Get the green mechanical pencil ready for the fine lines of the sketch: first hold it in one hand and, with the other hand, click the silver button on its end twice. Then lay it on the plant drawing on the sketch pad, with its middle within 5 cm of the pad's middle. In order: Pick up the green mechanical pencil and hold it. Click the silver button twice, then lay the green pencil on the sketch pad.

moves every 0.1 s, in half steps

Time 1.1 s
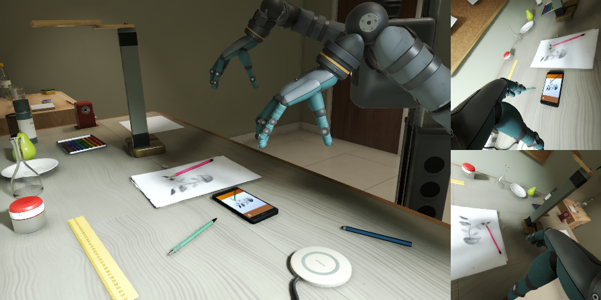C519 R505534490500600500402500520096t515488623i521606624m504606625r487607622l472604602e552487550 L530548400500600500598500480096t515512623i521394624m504394625r487393622l472396602e603542383

R503500503 L502498500
Rt507504501i500503499m500501500
R502498500t537527501i501509496m500509499r500504499
R502498500t558557487i503525486m500522495r499513495l497504497
Rt549581466i505530479m500538483r497528485l494509493 L503500503
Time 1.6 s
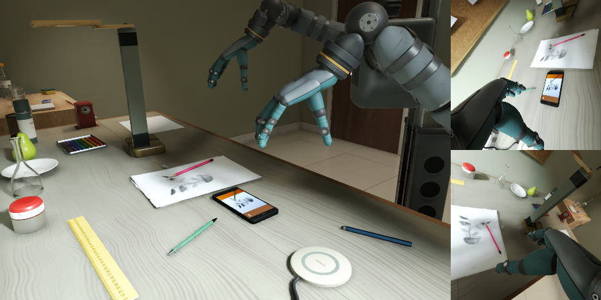C519 R505534490500600500402500520081t566527618i523622616m504623622r487616618l470606602e552487550 L530548400500600500598500480096t515512623i521394624m504394625r487393622l472396602e603542382

Rt509586453i504527478m500535479r496530480l490516486
Rt485560464r496521484l491516485
Ri501505495l495508492
Rt490509494i499500500m501500500r499502498l498502497
Rt496494505i493477517m500474518r500489509l499499501
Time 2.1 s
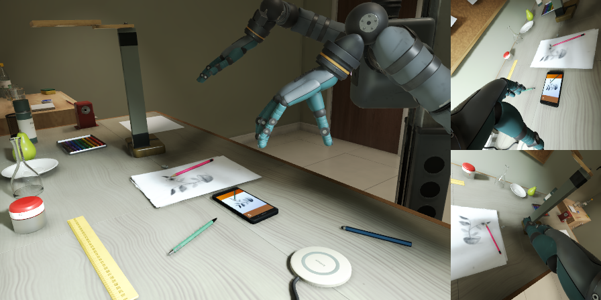C519 R505534490500600500402500520028t560601576i525637605m504650605r482642601l462618591e552487550 L530548400500600500598500480096t515512623i521394624m504394625r487393622l472396602e603542383

Rt492479512i490443525m500427519r502450521l502477512
Rt483465512i494422518m501401483r506410498l510438506
Rt471457501i498440504m502425453r507416459l515426476
Rt473465494i500472497m502468455r505453450l511450456
Rt480478493
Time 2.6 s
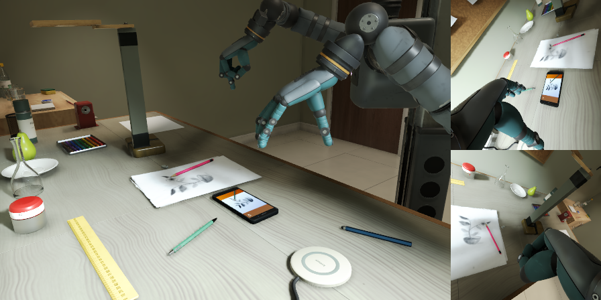C519 R505534490500600500402500520000t530551585i517550625m506544578r490541574l476539567e552487550 L530548400500600500598500480096t515512623i521394624m504394625r487393622l472396602e603542383

Rt491492495i500498499m500499494l503499486
Rt494497496r500500495l501500496
Rm500500499 Lm500502500
Rt499499498 Li498500500m500519499r500511501l500502501
Rt499500499 Li496500500m500544485r500542494l502524507
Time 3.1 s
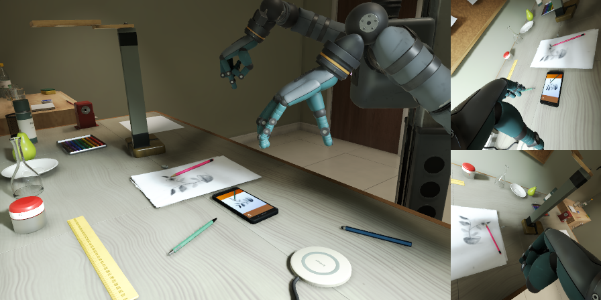C519 R505534490500600500402500520000t522543581i517546624m506544574r490540567l478539560e552487550 L530548400500600500598500480096t515512623i520394624m504407625r487401622l472398603e603542383

Ri500502501 Li495500500m502555462r502563467l506554496
Ri500502501 Lm502540457r503550448l507560468
Li498500500m502517470l505537455
Ll501511465
Lm500501494l500500486
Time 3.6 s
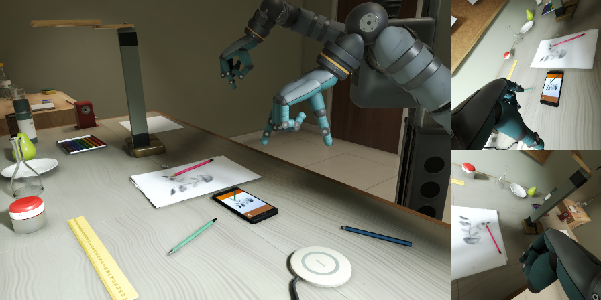C519 R505534490500600500402500520000t521544581i518548625m506544574r490540567l478539560e552487550 L530548400500600500598500480071t515512623i515395624m506457579r490461571l478462564e603542383

Lm500500495r500499495l500499494
Le493506502
Le484516506
Le477522509
Le475522508
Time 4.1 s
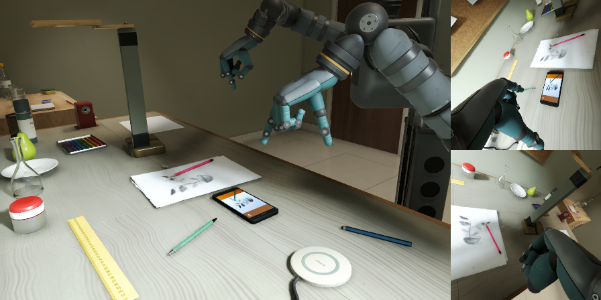C519 R505534490500600500402500520000t521544581i518548625m506544574r490540567l478539560e552487550 L530548400500600500598500480072t515512623i515394624m506457574r490460566l479461560e600545384

Le475522510
L500500500t500497501i500502501e475520510
L492506500500502500500t500492502i500508502e484510506
L482514500500504500500t500489501i500512501
L472520497500506500500t500488500i500511500
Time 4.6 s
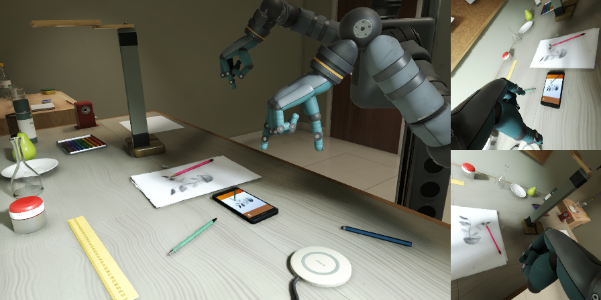C519 R505534490500600500402500520000t521544581i518548625m506544574r490540567l478539560e552487550 L528550399500600500598500479060t515505625i515404627m506457574r490460566l479461560e595549386

L464524495502508500500t500491498i500507498
L456528495502510500500t500491493i500508490
L450530494502512500500t500488485i500512482
L448530493502512500500t501490485i501510485
L450530494500510500500t501491489i501509492
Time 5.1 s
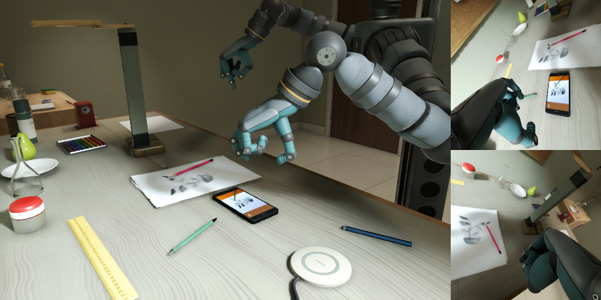C519 R505534490500600500402500520000t521544581i518548625m506544574r490540567l478539560e552487550 L513559397502600502595499468030t516485609i516423609m506457574r490460566l479461560e591546384

L450528494500510502500t501489495i501510498
L448528493501510502500i501511499
L448530493502510500500t501490500i501505500
L448530493502512500500t500498500i500501500
L448530493501512502500t500499499i501505498m500500499r500500498l500500499
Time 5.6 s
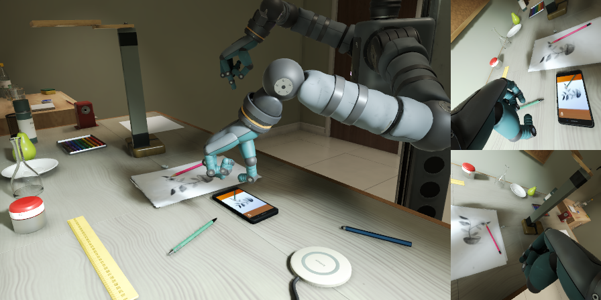C519 R505534490500600500402500520000t521544581i518548625m506544574r490540567l478539560e552487550 L498568395503600503591499458014t517473607i517433608m506457574r490460566l479461560e582539382

L450532494502510500500t500504499i500502500m500499500r499500500l501500500
L452534492502512500500t500498500r500500501
L455536491503512503500t501492498i501506498m500500499r500500499l500500499
L457538491503512503500t500499500i500500501m500500501r501500500l499500500
L462542495502514500500t500499499i500502499m500500501r500500499l500500499
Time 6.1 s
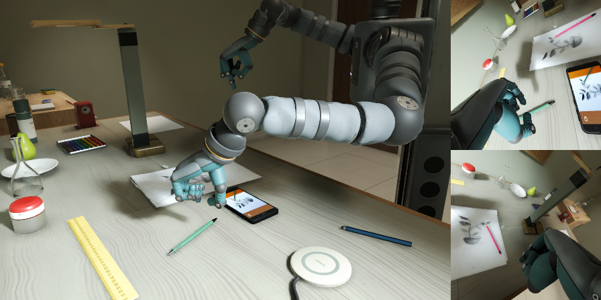C519 R505534490500600500402500520000t521544581i518548625m506544574r490540567l478539560e552487550 L486577392503600505586500450008t517470605i518438607m506457573r490460565l478461559e569537385

L472538497500512500500t500501501i499497501r500500501l501500501
L482534500500510500500t500500501
L492528500
L498522501
L500518502
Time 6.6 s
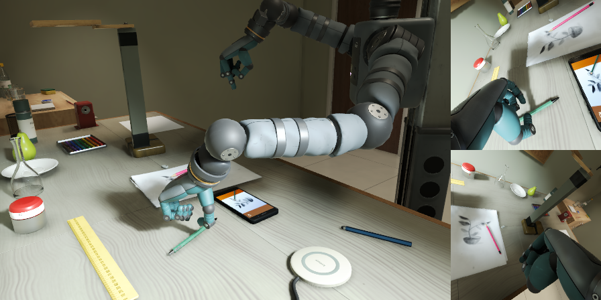C519 R505534490500600500402500520000t521544581i518548625m506544574r490540567l478539560e552487550 L481587391504600506582500443011t517471606i518435608m506456574r490460566l479461560e560541392

L500514502
hold
hold
hold
hold
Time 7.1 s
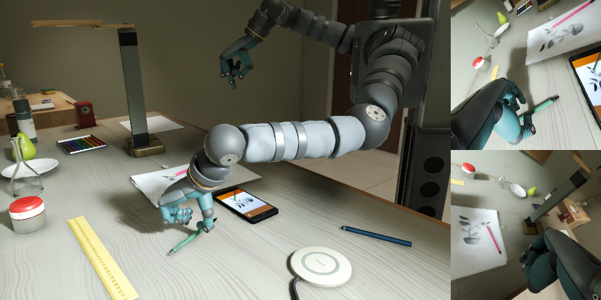C519 R505534490500600500402500520000t521544581i518548625m506544574r490540567l478539560e552487550 L480589391504600505582500443011t517471606i518435608m506456574r490460566l479461560e559541392

hold
L507496504
hold
hold
hold
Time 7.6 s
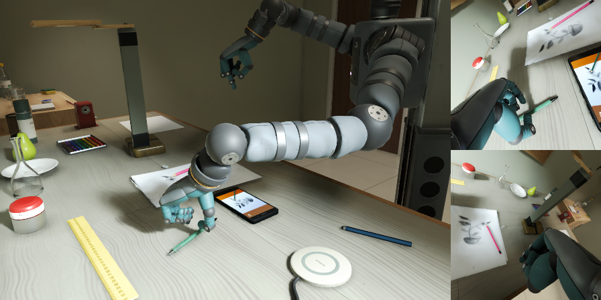C519 R505534490500600500402500520000t521544581i518548625m506544574r490540567l478539560e552487550 L481588392504600505583500443011t517471606i518435608m506456574r490460566l479461560e560541392

L504498501
L505502497500502500500
L503506495
L503512497
L502518499
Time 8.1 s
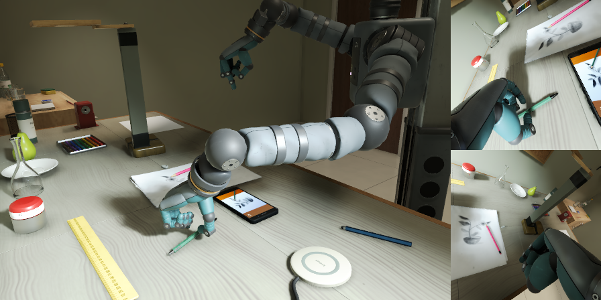C519 R505534490500600500402500520000t521544581i518548625m506544574r490540567l478539560e552487550 L481591390504600506582500443011t517471606i518435608m506456574r490460566l479461560e559541393

L502522500
L503522503
L503516503
L504514501
L504512501500500500500
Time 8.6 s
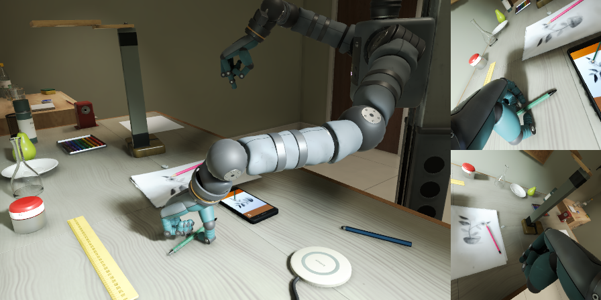C519 R505534490500600500402500520000t521544581i518548625m506544574r490540567l478539560e552487550 L481594390503600506582501443010t518471606i518435607m506456574r490460566l479461560e558543394

hold
Li500500501
hold
L505510503t500500502i500499502
hold
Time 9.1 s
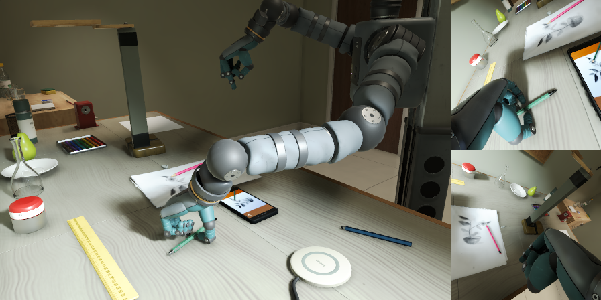C519 R505534490500600500402500520000t521544581i518548625m506544574r490540567l478539560e552487550 L481594390503600506582501443010t518471606i518435607m506456574r490460566l479461560e558543394

Lt499501502
L505510503t499496501i500504501
L505506503
Li500505500
L506504501t500497500i500505500
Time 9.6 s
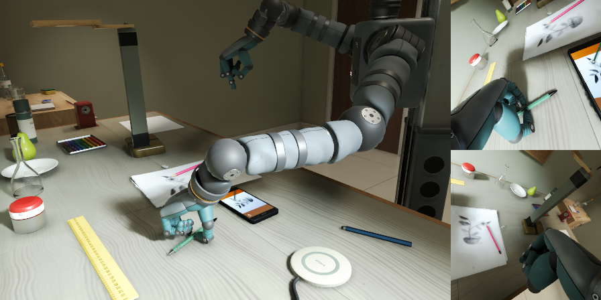C519 R505534490500600500402500520000t521544581i518548625m506544574r490540567l478539560e552487550 L481594390503600506582501443005t517468606i518440608m506456574r490460566l479461560e558543394

L506502501i500505500
Lt500498500i500505500
L505500503t500497500i500505500
Li500504500
Lt500501500i500500501
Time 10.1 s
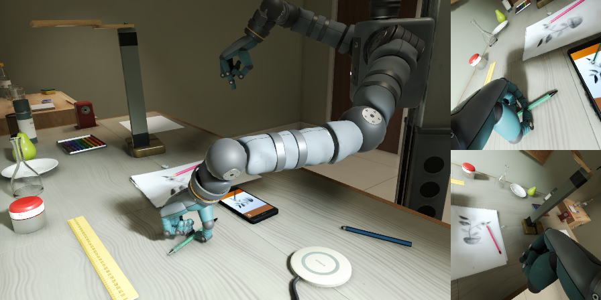C519 R505534490500600500402500520000t521544581i518548625m506544574r490540567l478539560e552487550 L481594390504600506582500443000t517465607i519445608m506456574r490460566l479461560e558543394

Lt501498498i501503498m500500499r500500499l500500499
Lm500500498r500500498l500500498
Lt501496498i501504498
Lt500497499m500500498r500500498
Ll500500499
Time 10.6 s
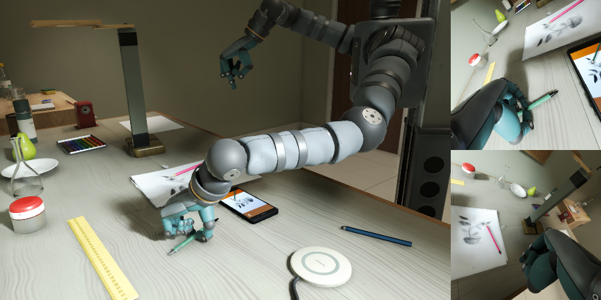C519 R505534490500600500402500520000t521544581i518548625m506544574r490540567l478539560e552487550 L481594390504600506582500443000t518465606i519446607m506456572r490460564l479461558e559543394

hold
R503502497498500500500 L504494501i500503499
R501510486493498496500 L505482503
R500518473488498491500 L506468508500504502500
R499522463483498487500 L507456512501512504500t501495498i501504498m500500499
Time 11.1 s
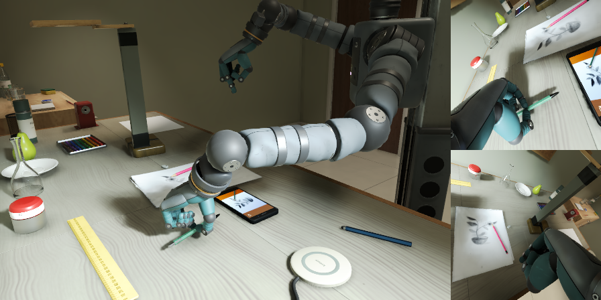C519 R505537485505600494402506518000t521544581i518548625m506544574r490540567l478539560e551489549 L482589391503600506581501441000t517464606i519446608m506456571r490460563l479461557e560542393

R497522456479496486500 L512452519500522508500r500499499l500499499
R495520453477496486500 L519450530499532512500t501495498i501506497
R493516453477496486500 L529452540501540515500t501494498m500500499
R491514452477496486500 L539456549500544516500t501493497i501507496r500500499
R491512452477496486500 L549462553500546516500t501492497i501508496m500500499
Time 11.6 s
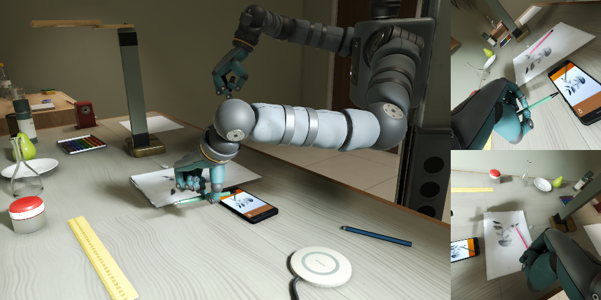C519 R503542473518595475403522512000t521544581i518548625m506544574r490540567l478539560e547497543 L486578399493600505559508420000t518464606i520446608m506456570r490459562l478460556e565540389

R493510453477496486500 L557468560500546516500t501492496i501509495l500500499
R493508453477496486500e493518469 L563472561500546516500
R495506455477496486500e495512470 L571478563501546515500t501490495i502510493m500500499r499500499
R498504456477496486500 L577482564501546515500
R504504460477496486500 L579484565500546516500
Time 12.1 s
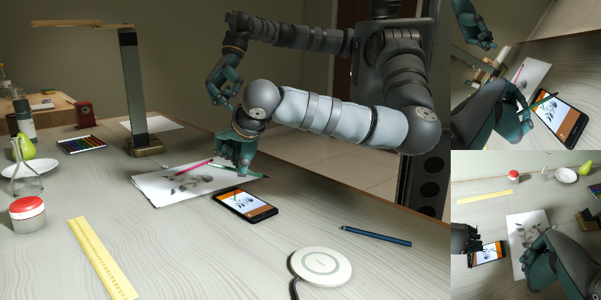C519 R501543457534583455408539501000t521544581i518548625m506544574r490540567l478539560e545502536 L505570418480597511513513402000t518463606i519447608m506456569r490459561l478460556e576541384

R507504463479496486500e498516477 L579486563500546516500t501489494i502512492m500500499r500499499l501500499
R513504466479496486500e498514483 L580486559500546516500
R517506471480498489500e498520493 L577486554501546515500t501487493i502513491
R525512473486498490500e499520496 L572486549501544515500
R529516476491498494500 L564486541501540513500t502486493i502514490m500500499r500500499l500500499
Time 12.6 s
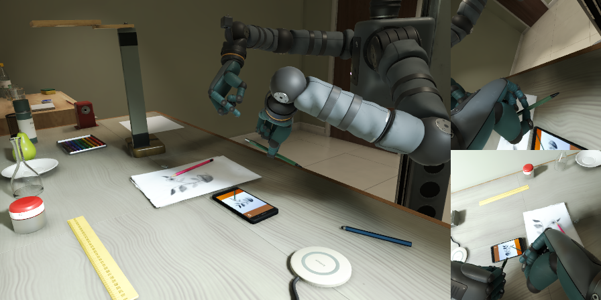C519 R505545449544570444413548491000t521544581i518548625m506544574r490540567l478539560e545507534 L523567432472594519472511405000t518463606i520447608m506456568r490459560l479460555e585547385

R530518479 L550486529502530509500
R529518484 L534488519500520506500t502485492i503515489
R523514491 L516494510
R515508498 Lt502484491i504516488m500500499r500499499
R508504500
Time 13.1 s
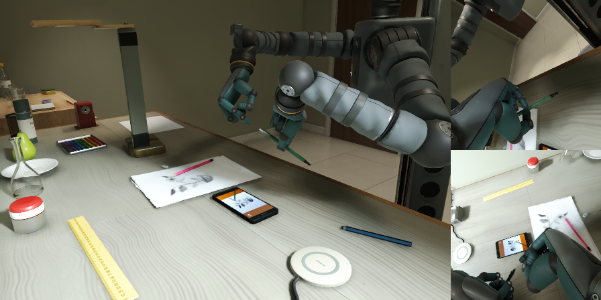C519 R511549444545569443413549490000t521544581i518548625m506544574r490540567l478539560e545509534 L531565436471593524457509410000t518463606i519447608m506456567r490458559l478460554e586548386

Lt502483490i504517487l500499499
hold
Lt502482489i504518486m500499499r500500499
hold
R503498503 Lt502481488i504519485
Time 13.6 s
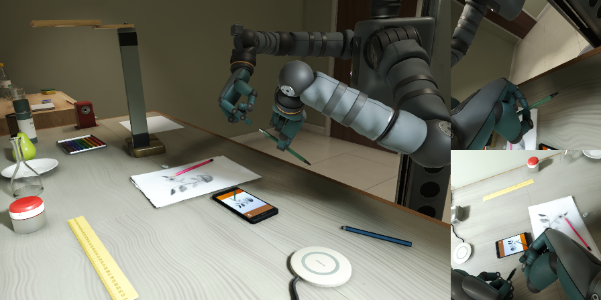C519 R511549444545569443413549490000t521544581i518548625m506544574r490540567l478539560e545509534 L531565436471593524457510410000t518463606i519447608m506455565r490458558l478459553e586548386

R505496503
L501500502t503480487i505519484m500500499r500499499l501500499
Li505520483
hold
Lt503479486i505521482m500500499
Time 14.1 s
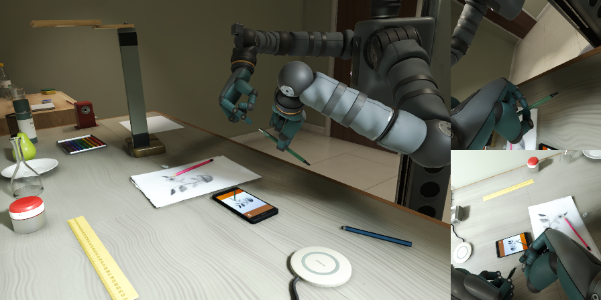C519 R512549445545569443413549490000t521544581i518548625m506544574r490540567l478539560e545509534 L530565436471593524457510410000t518463606i519447608m506455564r490457557l479459552e586548386

R504500501
R513508499 Lt503478485i506521481r500500499
R522516493
R529518491 Lt503477484i506522480m500500499l500499499
R531518491
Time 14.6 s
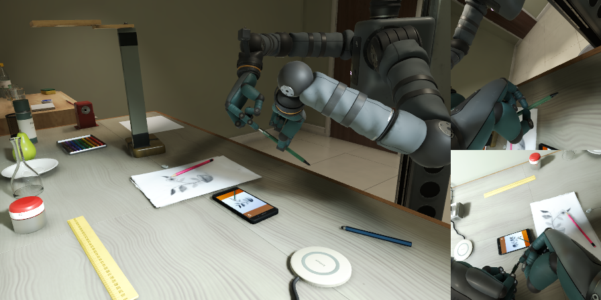C519 R516552443545569443413548490000t521544581i518548625m506544574r490540567l478539560e545510535 L530565436471593524457510410000t518463606i519447608m506455563r490457557l479458551e586548386

R520512495
hold
R493492504
R476480513
R479480511
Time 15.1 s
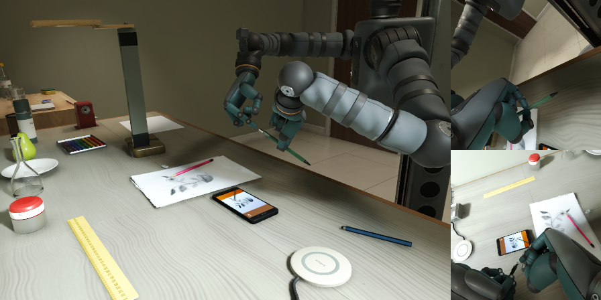C519 R514551443545569443413549490000t521544581i517548625m506544574r490540567l478539560e545510535 L530565436471593524457510410000t518463607i519447608m507455563r490457556l478458551e586548386

hold
hold
hold
R507502498
R512506493
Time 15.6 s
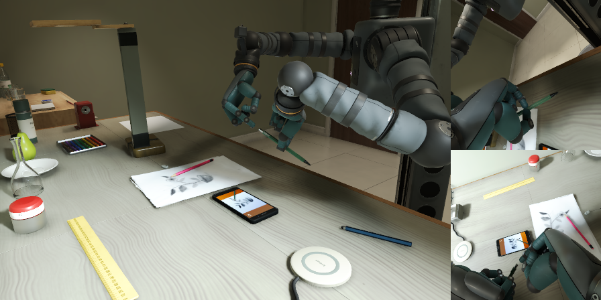C519 R514551443545569443413549490000t521544581i517548625m506544574r490540567l478539560e545509534 L530565436471593524457510410000t518463607i519447608m507455563r490457556l478458551e586548386

R521512491
R527516492
R519512497
R506502500
R488488505
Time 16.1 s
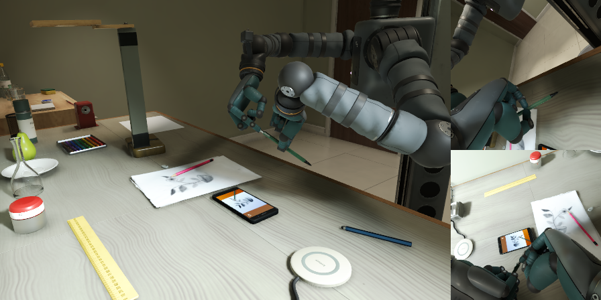C519 R516553442545569443413548490000t521544581i517548625m506544574r490540567l478539560e545510534 L531565436471593524457510410000t518463607i519447608m507455563r490457556l478458551e586548386

R475478510
R481482510
hold
R501498502
hold
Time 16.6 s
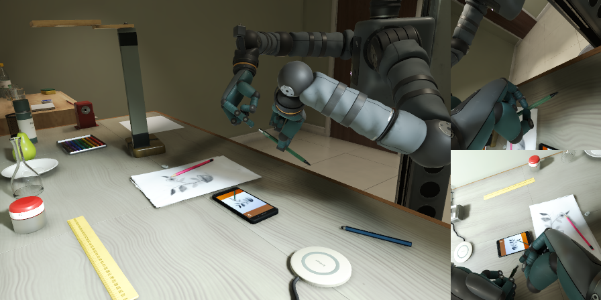C519 R513550443545569443413549490000t521544581i518548625m506544574r490540567l478539560e545509534 L530565436471593524457510410000t518463607i519447608m507455563r490457556l478458551e586548386

R501496504 L500500502
R495486521 L481508510500494494500
R494474542 L460514519497486487500
R517476564 L442518525497478481500
R546482580 L433520529495472478500
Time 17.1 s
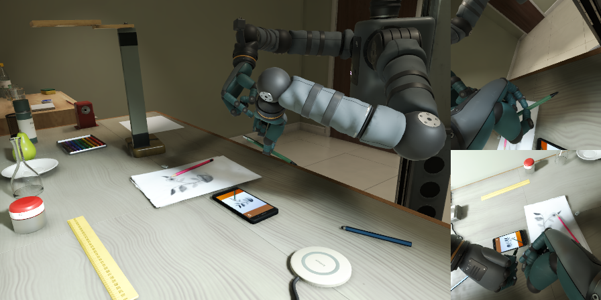C519 R514546453545569443413548490000t521544581i518548625m506544574r490540567l478539560e545507542 L520569440479596519470512406000t518463607i519447608m507455563r490457556l478458551e579544385

R552486575 L426518531493470478500
R541490558 L424516533495470478500
R523496531 L422516532495472478500
R510498509 L423516535495472478500
L425516535495472478500
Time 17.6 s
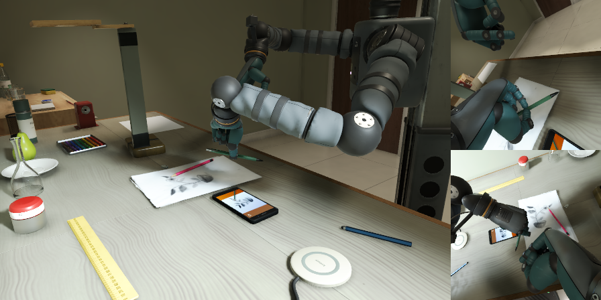C519 R521544464545569443413548490000t521544581i518548625m506544574r490540566l478539560e548506556 L502573447495599511496511401000t518463607i519447608m507455563r490457556l478458551e558545396

L430516534493470478500
L436518534493470478500
L440522533493472478500
L448526528495474478500
L455530524496476483500
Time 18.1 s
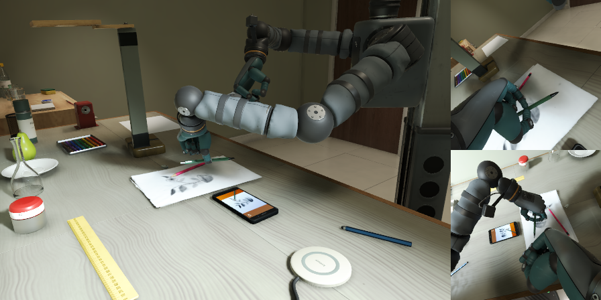C519 R521544464545569443413549490000t521544581i518548625m506544574r490540566l478539560e548506556 L483580455517598507526502404000t518463607i519447608m507455563r490457556l478458551e542544413

L464540520497484489500
L473548518497492495500
L483542512
L492532506t502477484i506522479r499499499
L500520502
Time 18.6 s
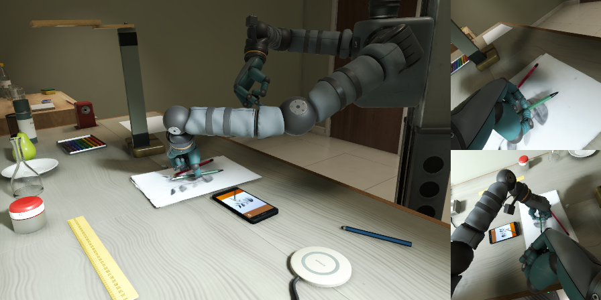C519 R521544463545569443413549490000t521544581i518548625m506544574r490540566l478539560e548506556 L477591458521598507531500405000t518463607i519447608m507455563r490457556l478458551e537542423

L503512503
L504506501
hold
hold
hold
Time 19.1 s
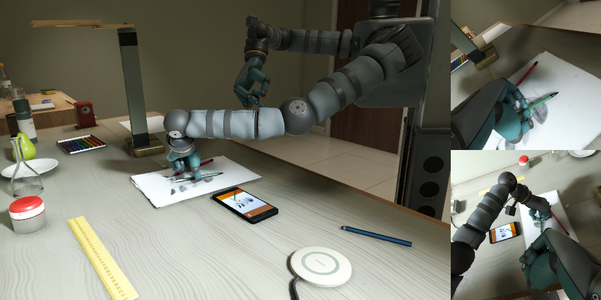C519 R521544463545569443413549490000t521544581i518548625m506544574r490540566l478539560e548506556 L477592458520598507532500405000t518463607i519447608m507455563r490457556l478458551e537543424

hold
hold
L506496501
hold
L506498501
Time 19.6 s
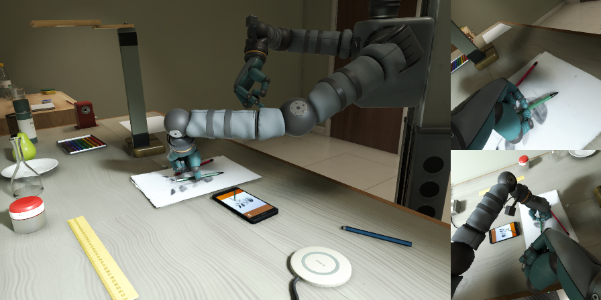C519 R521544463545569443413549490000t521544581i518548625m506544574r490540566l478539560e548506556 L477592458520598507531500405000t518463607i519447608m507455563r490457556l478458551e537543423

hold
hold
Lt501482489i504518485
Lt500494497i501507496
Lt500501500i500499500
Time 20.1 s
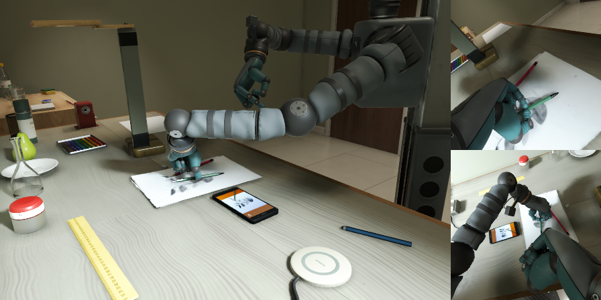C519 R521544463545569443413549490000t521544581i518548625m506544574r490540566l478539560e548506556 L477592458520598507532500405000t518463607i519447609m507455563r490457556l478458551e537543423

Lt500502500
Li500498500
Lt500503500i499497500
Lt500505500i499493500m500500502r500501501l500501501
Li499492499m500501506r500500503l500500503
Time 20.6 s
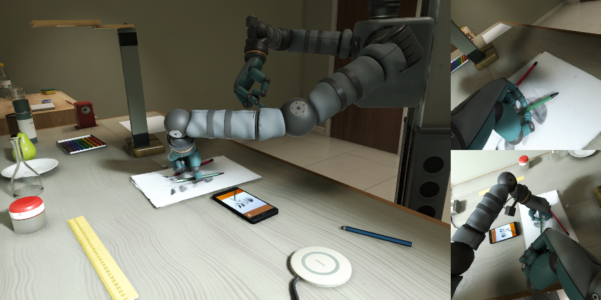C519 R521544463545569443413549490000t521544581i518548625m506544574r490540566l478539560e548506556 L477592458520598507532500405005t518468607i518441608m507455564r490457557l478458552e537543423

Lt500502500r500501504l500501504
Li500498500m500500506r501503505l501503504
L504496501m500500506r500502506l501502505
L506484501r500500503
L508466502r500500502l500500502
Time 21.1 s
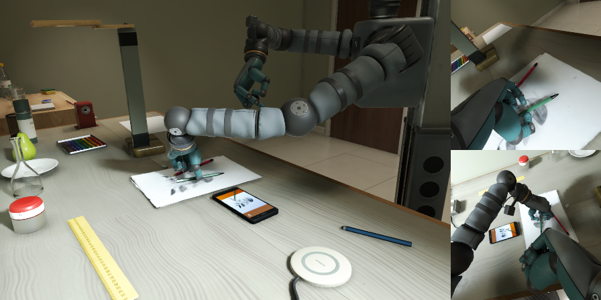C519 R521544463545569443413549490000t521544581i518548625m506544574r490540566l478539560e548506556 L478590458520598507532500405007t518469607i518437608m507456573r490459564l479461558e537543423

L514444501r500500502l500500502
L522426503
L532414504
L540410506m500500501
L538418505
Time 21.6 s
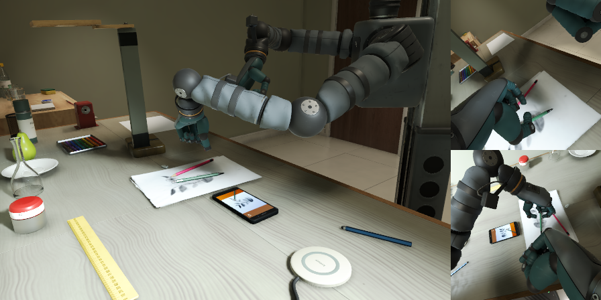C519 R521544463545569443413549490000t521544581i518548625m506544574r490540566l478539560e548506556 L485569459520598506532500405007t518469607i518437608m507457574r490459566l478461560e539541415

L532434506
L519462505
L508486502
hold
hold
